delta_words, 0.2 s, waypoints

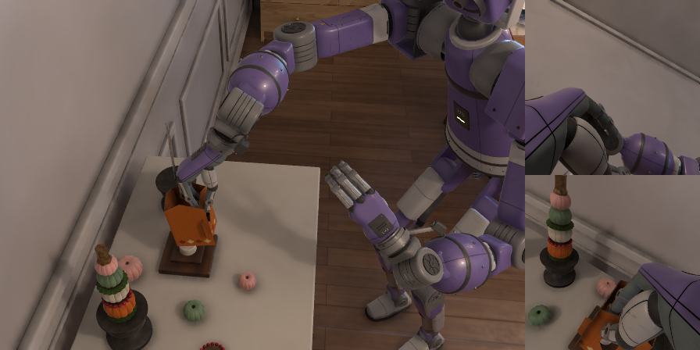R -131 816 751, 10 96 -25, -99 8 -6, 0, tips 15 39 124, 21 53 126, 3 51 126, -12 48 122. L 153 715 741, -49 -9 87, 44 84 33, 40, tips 15 -19 124, 21 -74 125, 4 -74 125, -13 -75 122. Base. Camera 994, -1 69 72, 100 1 0

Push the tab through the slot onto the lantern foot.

R left 9 down 16 near 11 tipaway 6 ccw 1 tipleft 4t500508497i499493497m500498499r500499500 L right 0 open 1t500500500i500501500m500500500r500501500 B500500500
